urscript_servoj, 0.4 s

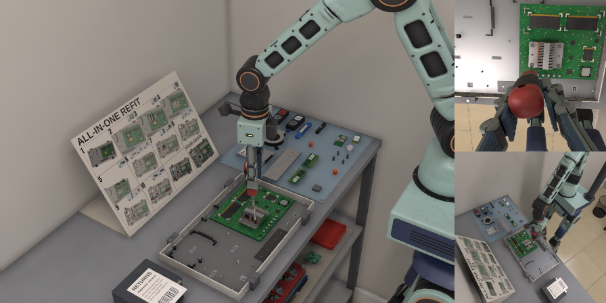R joints -32 25 -13 114 10 43 -5, 440 159 194, -1 2 -100, 30 -95 -2, 30. Torso joints 442. Base. Camera -136 1072 1077, 47 -65 -60, -83 -56 -3
servoj([-0.5561, 0.4297, -0.2356, 1.9811, 0.1709, 0.7486, -0.0867])
rq_move(199)
set_torso([0.442])
set_base([0.000, 0.000, 0.0000])

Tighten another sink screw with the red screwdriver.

servoj([-0.3740, 0.4342, -0.0164, 1.9576, 0.0317, 0.7740, -0.8783])
rq_move(216)
set_base([0.000, 0.000, 0.0001])
